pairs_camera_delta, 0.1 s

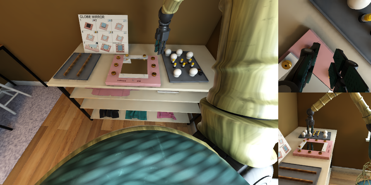R 156 -326 766, -1 61 80, 48 70 -53, 30. Base. Head -19 52. Camera 520, 0 -61 -79

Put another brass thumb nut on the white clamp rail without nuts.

position x=+48 y=+15 z=-11 rotation rx=+0.0 ry=-5.1 rz=-7.4 | head pan=+0.1 tilt=+0.0
